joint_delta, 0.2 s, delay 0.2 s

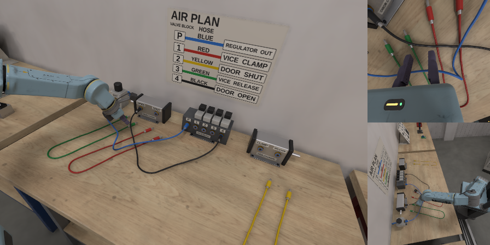R joints -68 61 -60 85 -118 -44 19, 630 333 84, 50 -7 -87, -11 -99 2, 33. Torso joints 480. Base. Camera 377 -271 571, 56 57 -60, 76 -65 8

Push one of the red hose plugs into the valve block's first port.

R499500499501500500501500 B542414499
